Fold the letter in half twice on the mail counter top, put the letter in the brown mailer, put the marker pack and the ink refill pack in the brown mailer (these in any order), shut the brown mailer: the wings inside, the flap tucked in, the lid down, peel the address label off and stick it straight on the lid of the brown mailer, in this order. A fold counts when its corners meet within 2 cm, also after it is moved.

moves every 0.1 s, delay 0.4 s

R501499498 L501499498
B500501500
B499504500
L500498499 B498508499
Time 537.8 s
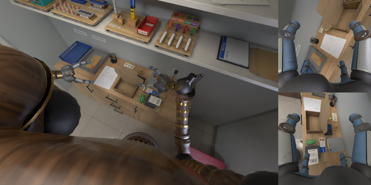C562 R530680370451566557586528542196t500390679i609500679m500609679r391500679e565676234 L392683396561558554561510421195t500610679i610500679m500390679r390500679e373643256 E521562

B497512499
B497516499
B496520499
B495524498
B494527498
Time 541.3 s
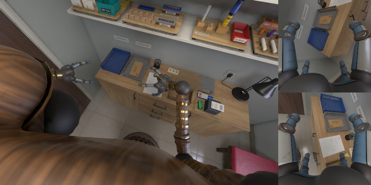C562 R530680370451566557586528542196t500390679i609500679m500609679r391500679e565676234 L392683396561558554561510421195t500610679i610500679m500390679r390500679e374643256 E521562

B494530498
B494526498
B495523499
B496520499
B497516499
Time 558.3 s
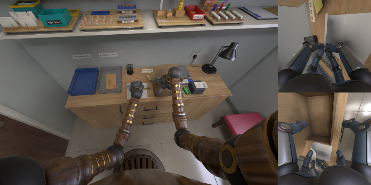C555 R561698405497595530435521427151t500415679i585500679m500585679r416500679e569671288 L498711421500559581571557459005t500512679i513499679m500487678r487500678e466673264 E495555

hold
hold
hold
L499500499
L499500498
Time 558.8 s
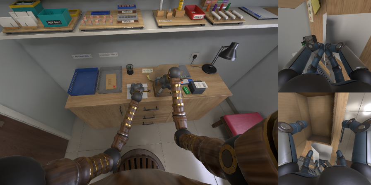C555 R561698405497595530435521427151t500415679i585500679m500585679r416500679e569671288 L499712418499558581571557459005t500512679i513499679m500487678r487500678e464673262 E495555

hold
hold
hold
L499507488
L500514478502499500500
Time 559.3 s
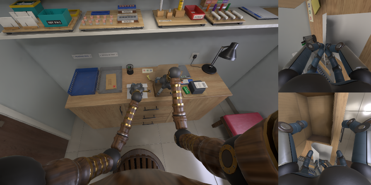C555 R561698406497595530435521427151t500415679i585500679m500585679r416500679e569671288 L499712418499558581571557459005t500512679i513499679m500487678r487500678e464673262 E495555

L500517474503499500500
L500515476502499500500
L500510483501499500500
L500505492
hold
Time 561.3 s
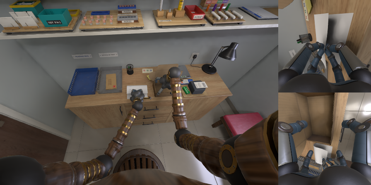C555 R561698406497595530435521427151t500415679i585500679m500585679r416500679e569671288 L499720406498556583572559462005t500512679i513499679m500487678r487500678e453676255 E495555

R446501506496501500500 L501515492505500500500
R447501506496501500500 L500514494505500500500
R448501505496501500500 L500508496
R448502505496501500500 L500502498501501500500
R450508504494501501500e477483527 L500500499
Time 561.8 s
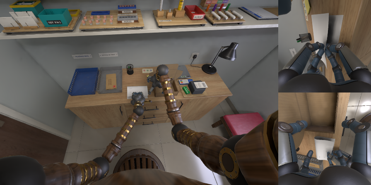C555 R540699409499597525434518427151t500415679i585500679m500585679r416500679e565668296 L500724401497551586572561466005t500512679i513499679m500487678r487500678e448677252 E495555

R454515504491500500500
R464523502488500500500
R477528501487500500500
R489530500489500501500
R498529501491500501500
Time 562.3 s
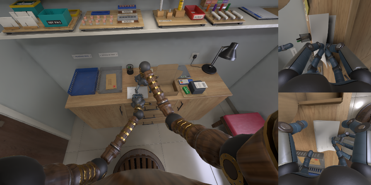C555 R511702412500599516432511428151t500415679i585500679m500585679r416500679e555661310 L500728400498547588572562469005t500512679i513499679m500487678r487500678e447677251 E495555

R501526504493500501500
R501521508495500500500
R500518509497500500500
R500516509498500500500
R500514505499500500500
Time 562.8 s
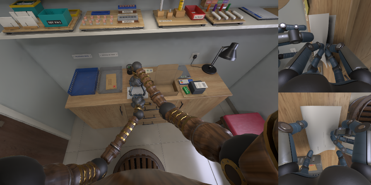C555 R500716412500600495432497427151t500415679i585500679m500585679r416500679e547650323 L501728400498547588572562469005t500512679i513499679m500487678r487500678e447677251 E495555

R500510502
R500505500r498499499
hold
R501504497r494497500
Rr494497500
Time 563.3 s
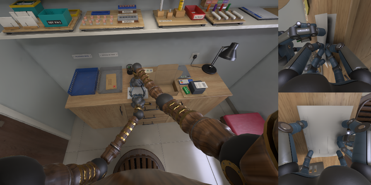C555 R500728416500599485432490428151t500415679i585500679m500585679r417501679e542641332 L501728400498547588572562469005t500512679i513499679m500487678r487500678e447677251 E495555

Rr493497500
Lt500502500i501501499m500498500r498500500
Rr492496500 Lt500512501i511501500m500488501r488500501
Rr491496500 Lt500519500i518501500m500482501r482500501
Rt500500501r491496500 Li517500501m500483501r481500501
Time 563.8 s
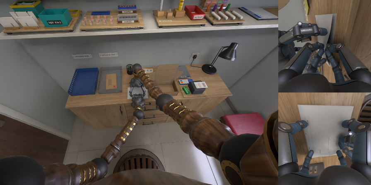C555 R499729418500599488432491427151t500415679i585500679m500585679r419502678e542642332 L500728400498547588572562469006t500512679i513499679m500487678r487500678e447677251 E495555

Lt500510500r481502503
Rr492497500 Lt500508501r481503503
Lt500507502r481504504
Rr493499500 L497504498t500507502r480505505
L497504493r480506506
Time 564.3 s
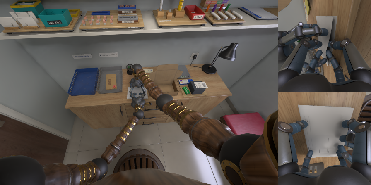C555 R499729418500599488432491427151t500415679i585500679m500585679r417500679e542642332 L501728400498547588572562469030t500525678i525500679m500475678r481498676e447677251 E495555

L497503487t500506502r480507506
L498502480r480508506
Rr494500500 L499502473t500503501i498500499m500502499r487507504
Rr495500500 L499501463t500497499i493500497m500506498r500505500
Rt500499499r495501500 L499501454501499499500t500492497i488500495m500511496r509504497e462499490
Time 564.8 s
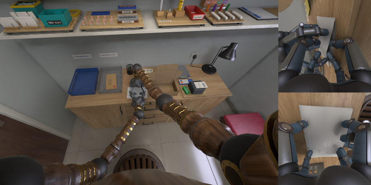C555 R499729418500599488432491427150t500416679i585500679m500585679r415499679e542642332 L501727400498547588571562469044t500531678i532500679m500468679r472496676e446677251 E495555

R501505496502500500500 L499500449t500489495i485500493m500515493r516502493e460497491
R501507495506501500500r496501500 L498499448501499500500t500501501i506500502m500495502r500500501e464495492
R500507493507507499500 L493502453506495501500e474495493
R500506492506516499500 L490506459512492502500e486497495
R499504490503529499500r498500499 L486509463515490503500e495499497
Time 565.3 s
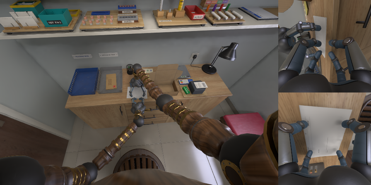C555 R499729418500599488432491427150t500416679i585500679m500585679r414499679e542642332 L501726383498547588572562469038t500531678i526500677m500473677r467500678e432677246 E495555

R498503489500540499500r500500499 L483511465516489503500
R497503489500544500500i500503500 L482511466516489503500
R497503489501545500500i500503500m499499500r501500500 L483510467515489503500
R497502489501546500500i500504500r502500500 L488507475512492502500
R497502489501546500500r503500501 L493504486507495501500
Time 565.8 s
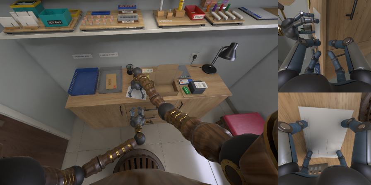C555 R499730416500600500416500446151t500415678i584497679m500585679r411500679e545652322 L496728359488534593572567485043t500531678i531500678m500469679r468500678e418675243 E495555

R497502489501545499500 L497501494
R498502489500545499500i500503501r503500501 L500500498501499500500
R498502489500546500500r504500501
R498502489500546500500 L500499499
R498503489500545499500r504498500
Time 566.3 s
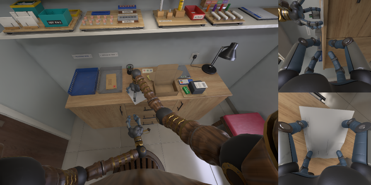C555 R497731411499600500404499527151t500415678i585499678m500585679r412500678e542656316 L488732345473511596570570512044t500532678i532500679m500468679r468500678e422676242 E495555

R498503489500545499500i498501500
R498503489500546500500i498501500r504498500
R498502489500546500500i497501500 L500500502
R498502489500545499500r503498501 L499502514501500501500
R499500490500542499500 L497504529502500501500
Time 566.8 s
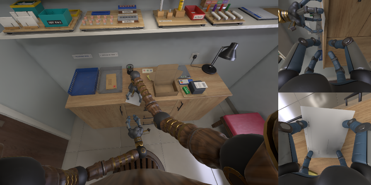C555 R496730406500600500449500586150t500415678i586501679m500585679r414502679e538658310 L488732344472510596570570513044t500532678i532500679m500468679r468500678e422676242 E495555

R500489493500528500500i498500501r502498501 L495506542503500501500
R500477496499512502500 L495506546504500501500
R499471498496503510500i500499500r499500500 L497504529
R497472499493501519500r498501499 L499501508
R495474499491500527500
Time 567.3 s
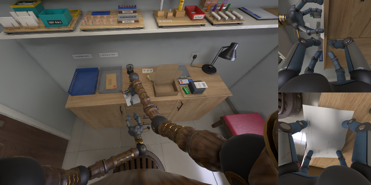C555 R494730402500600500531500595150t500415678i585501679m500585679r416500679e535661305 L487733349472509596570570514044t500532678i532500679m500468679r468500678e426676243 E495555

R494476499490500533500i501500500r498501500
R497480500489500535500
R501484502489500535500
R508491503489500535500
R514497503490500533500
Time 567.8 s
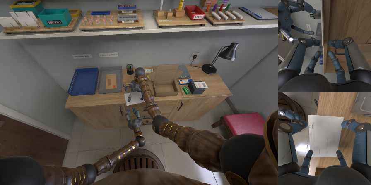C555 R491717400475596492545519587150t500415678i584500679m500585679r416499679e536661305 L485735364472505596569571517044t500532678i532500679m500468679r468500679e433677245 E495555

R510499502494501521500
R504499500498501508500
hold
L499499499
hold
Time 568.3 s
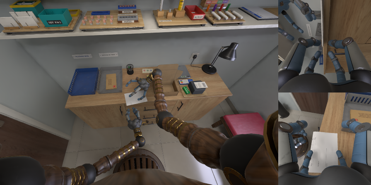C555 R491709400423559476520557580150t500415678i584500679m500585679r415500679e543658313 L485735364472505596569571516044t500532678i532500679m500468679r468500679e433677245 E495555

hold
hold
hold
L501499499
R501499499 L501499500
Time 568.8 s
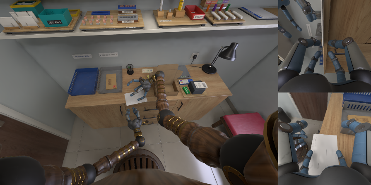C555 R492709401419553476516560578150t500415678i584500679m500585679r415500679e544657314 L485735364472505596569571517044t500532678i532500679m500468679r468500679e433677245 E495555

hold
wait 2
R503512500500503502500 L496499509500502500500t500495500i495500500m500506500r505500500
R505525501499506503500 L492499520500504500500t500490500i489500500m500512500r510500500
R504525501 L491500524500504500500t500489500i488500500m500513500r511500500
R501516500500502501500 L493500523500503500500t500488500i488500500m500513499r512500500
